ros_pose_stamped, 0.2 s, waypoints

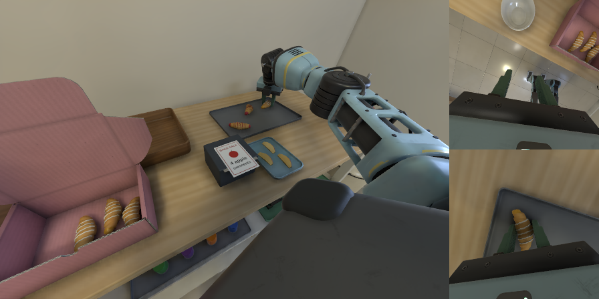R 613 -682 21, 10 -29 -95, -95 -30 -1, 34. L 365 314 233, 13 1 -99, 0 -100 -1, 50. Base. Head -41 43. Camera 215 -54 365, 55 -47 -68, -65 -76 0
right_pose: {position: {x: 0.6134, y: -0.6821, z: 0.0207}, orientation: {x: 0.797, y: -0.584, z: 0.127, w: 0.087}}
right_gripper: {position: 0.0337}
left_pose: {position: {x: 0.3647, y: 0.3138, z: 0.2328}, orientation: {x: -0.998, y: -0.001, z: -0.067, w: 0.003}}
left_gripper: {position: 0.0497}
base: {forward: 0.0000, left: 0.0000, turn_left: 0.000}
head: {pan: -0.707, tilt: 0.755}

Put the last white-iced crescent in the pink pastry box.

right_pose: {position: {x: 0.6109, y: -0.6773, z: 0.0517}, orientation: {x: 0.798, y: -0.582, z: 0.128, w: 0.087}}
right_gripper: {position: 0.0319}
left_pose: {position: {x: 0.3649, y: 0.3137, z: 0.2327}, orientation: {x: -0.998, y: -0.001, z: -0.067, w: 0.003}}
base: {forward: 0.0000, left: 0.0001, turn_left: 0.000}
